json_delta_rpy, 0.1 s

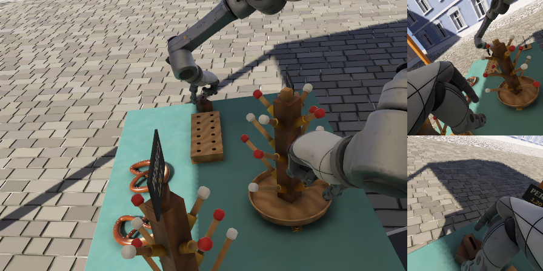R 577 -669 59, 12 -32 -94, -93 -36 0, 40, tips 12 12 134, 17 90 136, 7 47 81, -11 44 71. L 579 206 322, -8 -28 -96, -27 93 -25, 12, tips 15 -31 134, 16 -71 136, 7 -47 80, -11 -44 71. Base. Camera 835 669 772, -15 -83 -54, -96 26 -13

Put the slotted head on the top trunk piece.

{"right": {"position": {"x": -0.3, "y": -0.1, "z": -7.7}}, "left": {"grip": 0.12}}
